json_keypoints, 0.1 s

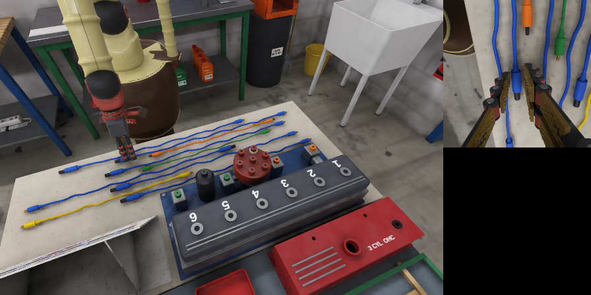R 443 91 35, 4 -8 -100, 92 39 1, 22. Base. Camera 949 444 659, -65 -3 -76, -2 100 -2
{"arm": {"points": [437.9, 100.5, 154.8, 423.6, 83.0, 35.1, 462.4, 99.3, 35.5]}, "base": [0.0, 0.0, 0.000]}

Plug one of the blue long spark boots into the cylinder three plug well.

{"arm": {"points": [437.1, 99.0, 144.4, 423.2, 81.5, 24.6, 462.0, 97.8, 25.1]}, "base": [0.2, 0.0, 0.000]}
